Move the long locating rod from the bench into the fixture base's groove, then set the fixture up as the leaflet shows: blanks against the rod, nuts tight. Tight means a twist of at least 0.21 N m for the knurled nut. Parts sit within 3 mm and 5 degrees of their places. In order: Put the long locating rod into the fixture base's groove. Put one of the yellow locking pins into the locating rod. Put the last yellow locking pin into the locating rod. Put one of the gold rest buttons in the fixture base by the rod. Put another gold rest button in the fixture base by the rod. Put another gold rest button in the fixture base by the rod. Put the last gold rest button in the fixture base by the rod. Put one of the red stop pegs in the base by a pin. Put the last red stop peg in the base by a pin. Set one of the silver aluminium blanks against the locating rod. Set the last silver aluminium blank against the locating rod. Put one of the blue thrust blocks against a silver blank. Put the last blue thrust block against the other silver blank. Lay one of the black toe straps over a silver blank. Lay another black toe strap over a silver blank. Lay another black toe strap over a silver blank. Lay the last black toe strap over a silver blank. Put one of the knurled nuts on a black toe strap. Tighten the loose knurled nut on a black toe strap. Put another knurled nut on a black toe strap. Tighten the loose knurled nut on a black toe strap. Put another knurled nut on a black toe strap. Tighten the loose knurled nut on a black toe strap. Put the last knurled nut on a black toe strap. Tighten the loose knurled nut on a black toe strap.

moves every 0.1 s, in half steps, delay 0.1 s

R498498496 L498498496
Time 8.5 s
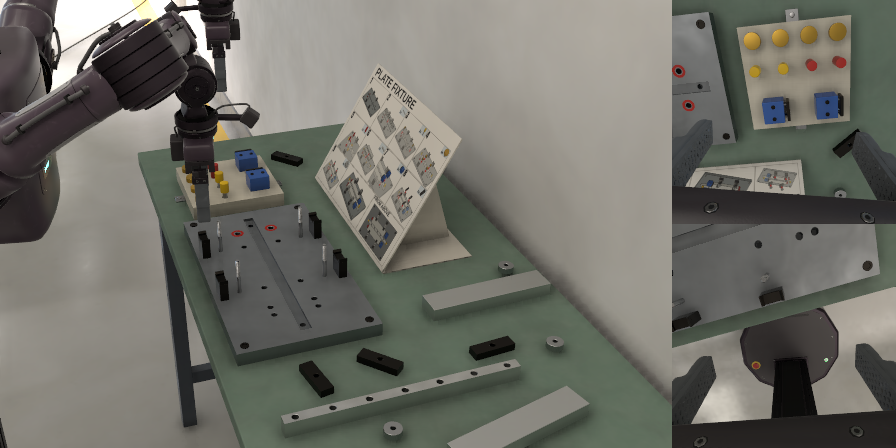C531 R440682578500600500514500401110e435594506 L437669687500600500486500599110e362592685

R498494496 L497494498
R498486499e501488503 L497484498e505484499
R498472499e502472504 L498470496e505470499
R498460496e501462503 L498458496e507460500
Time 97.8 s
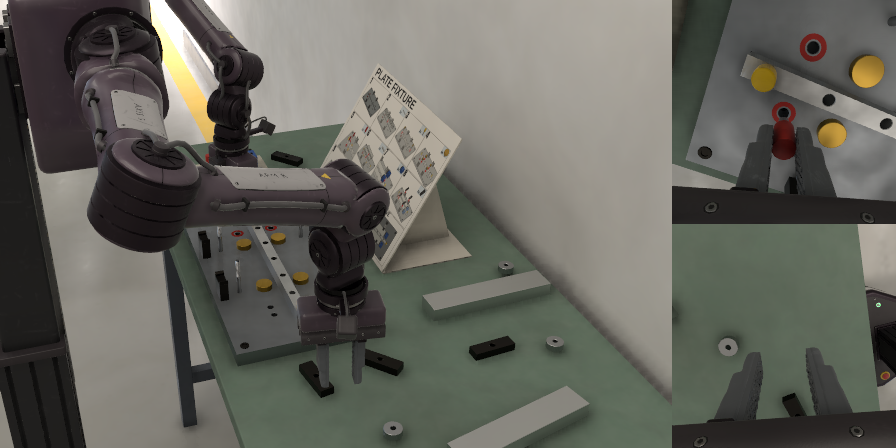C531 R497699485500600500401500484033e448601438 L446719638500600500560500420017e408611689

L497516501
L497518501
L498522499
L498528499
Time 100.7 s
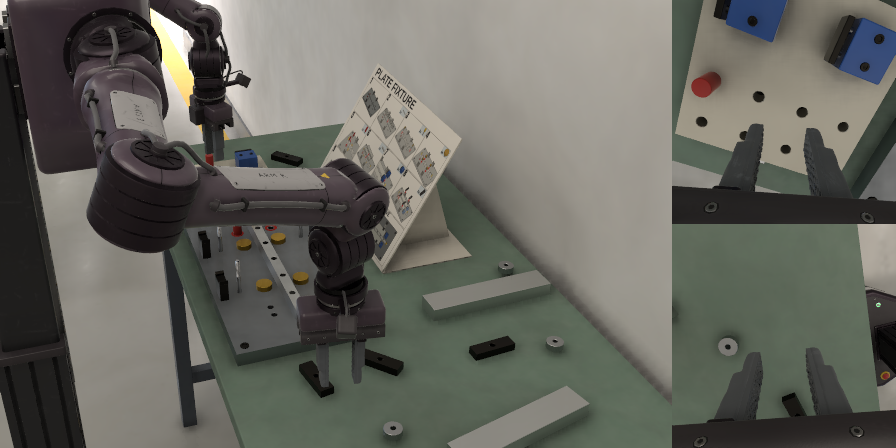C531 R497699485500600500401500484033e448602438 L429714693500600499557499418032e369601689

L475500573
L484512542
L492516516
hold
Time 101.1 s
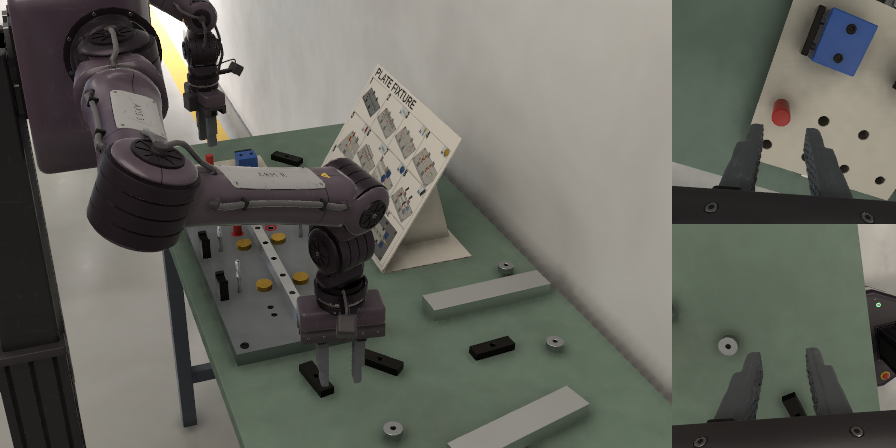C531 R497699485500600500401500484033e448602438 L423716709499600500557500418032e369601689

L498500499501500498500
hold
hold
L499510497
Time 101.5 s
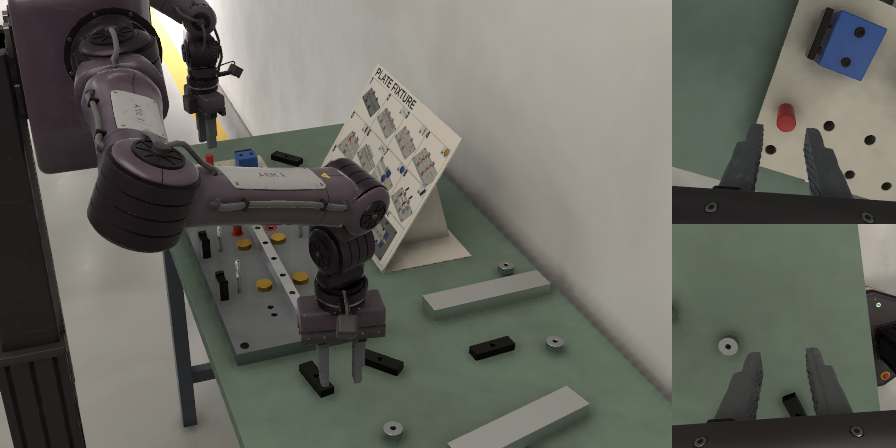C531 R497699485500600500401500484033e448602438 L423716710500600500557500418032e369601688

L502522497500502500500
L502534497
L501542498
L498538499
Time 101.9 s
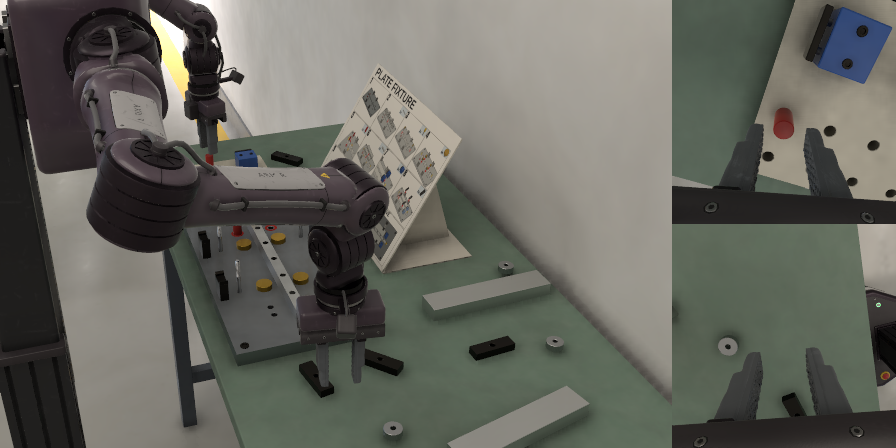C531 R497699485500600500401500484033e448602438 L424722709500600500556500417032e373603690

L498526499
L498512499
L498502499
hold
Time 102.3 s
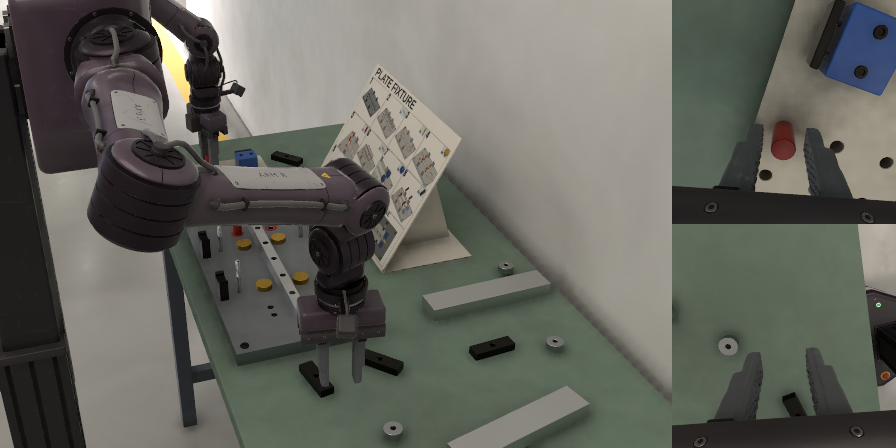C531 R497699485500600500401500484033e448602438 L424727709500600500556500417032e376604690

L498498499500500500468
L498498499
hold
hold
